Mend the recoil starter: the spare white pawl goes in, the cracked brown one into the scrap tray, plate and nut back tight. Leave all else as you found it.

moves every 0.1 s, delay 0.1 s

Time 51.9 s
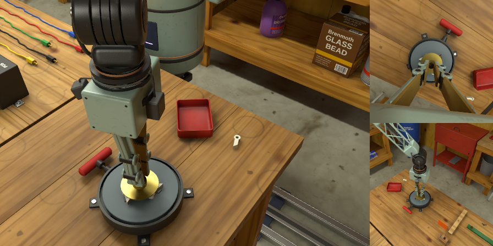C545 R479644353500600500514500599016e480478439

R500500501500459500500
R500500501500459500500
R500500501500459501500
R500500501500459500500
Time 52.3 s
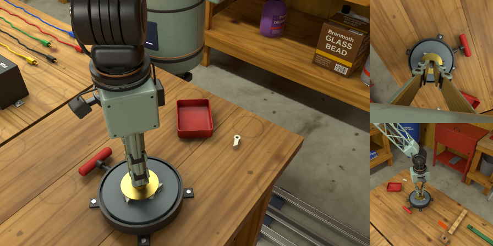C545 R479644353500600500461500592016e480478439

R500500501500459500500
R500500500500459500500
R500500501500459501500
R500500501500459500500
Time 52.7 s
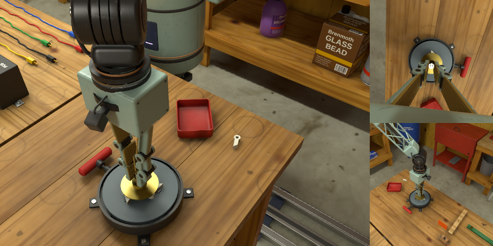C545 R479644353500600500411500545016e480478440

R500500501500459500500
R500500500500459501500
R500500500500459501500
R500500500500459500500
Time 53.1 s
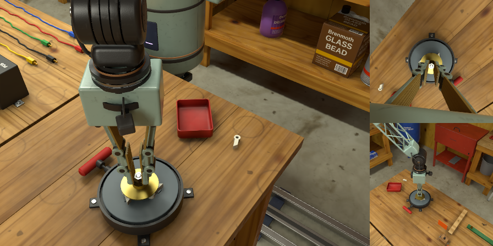C545 R479644353500600500401500485016e480478440

R500500500500460500500
R500500500500460501500
R500500501500459501500
R500500501500459500500
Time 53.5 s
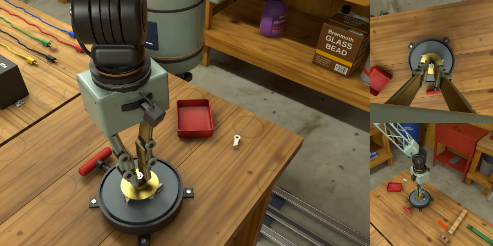C545 R479644353500600500423500436016e480478439

R500500500500460500500
R500500500500460500500
R500500501500460500500
R500500501500460500500
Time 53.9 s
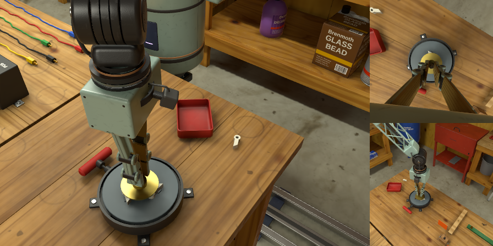C545 R479644353500600500475500403016e480478439

R500500501500459501500
R500500501500459501500
R500500501500460500500
R500500501500460500500
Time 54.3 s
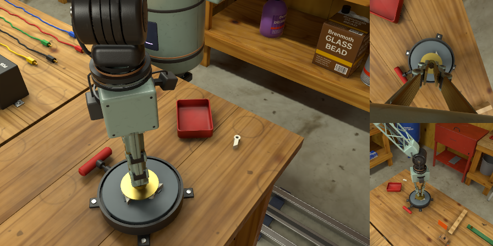C545 R479644353500600500536500407016e480478440

R500500501500460500500
R500500501500459500500
R500500501501459500500
R500500501500465501510
